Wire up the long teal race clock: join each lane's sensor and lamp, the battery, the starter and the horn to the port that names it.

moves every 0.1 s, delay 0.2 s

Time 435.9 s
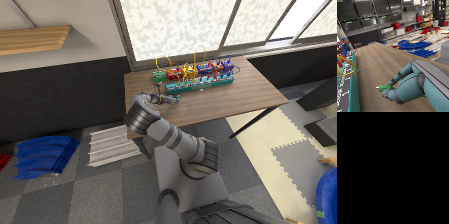C558 R514646370550553569581500441002t513529604i513549605m505537557e480575292

Rt501507498
hold
R501499499499501500500
R502497493497505502500
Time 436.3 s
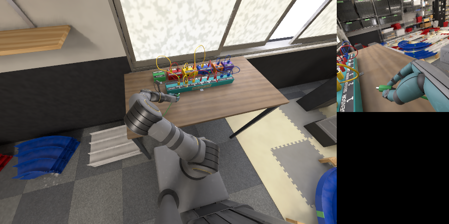C558 R514643370550553569581500441003t513528604i513549606m505538554e481573291

R503495485493512505500i501494498m500499501e513488507
R505492476490519509500e522482513
R507490470488525512500e529478518
R508490467487528514500t500508498i501492498e530479517
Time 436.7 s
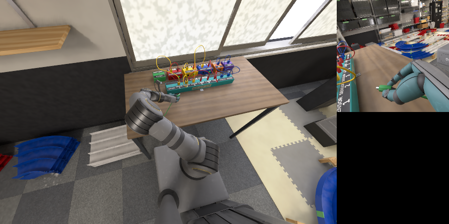C558 R515642368552556564578500437003t513528604i513549606m505538554e483571292

R508490467487530516500t501509497i502491497m500501499e527482514
R507491470488531517500t501510497i502490496
R507492473490531519500t501511497i502489496m500501498
R506492477492531519500t501512496i501488495
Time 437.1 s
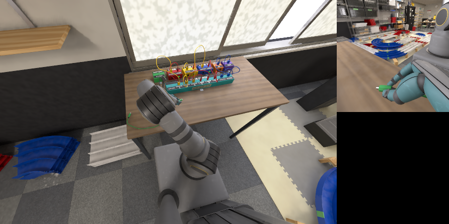C558 R517639356558572538555500417003t513528604i513549606m505537555e492564297

R506493481493531520500i501489496
R505493486495531520500
R504493491497531521500e529490510
R502493497499531521500
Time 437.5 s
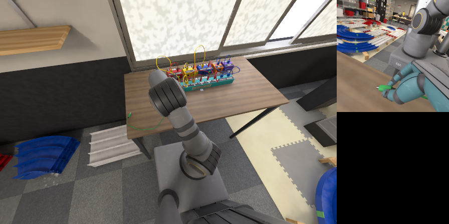C558 R518637347549586511523499403003t513529604i513549605m505538553e500560300

R501493502501530521500t501510497i502490497
R500493508503530521500t501511496i502489496
R499493513505530520500i502488496
R498493519506531520500t501510497i501490496
